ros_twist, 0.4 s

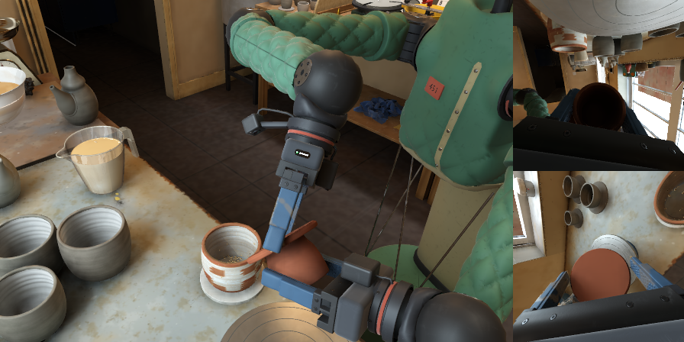R 817 364 239, 51 40 -76, -45 -63 -63, 110. L 816 388 205, 52 -84 -13, 83 47 31, 67. Base. Camera 1007 713 629, -33 -74 -58, -91 40 1

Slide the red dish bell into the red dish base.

right_twist: {linear: {x: 0.000, y: -0.001, z: 0.000}, angular: {x: 0.00, y: 0.00, z: 0.00}}
right_gripper: {position: 0.070}
left_twist: {linear: {x: 0.000, y: 0.000, z: 0.000}, angular: {x: 0.00, y: 0.00, z: 0.00}}
left_gripper: {position: 0.057}
cmd_vel: {linear: {x: 0.000, y: 0.000}, angular: {z: 0.000}}
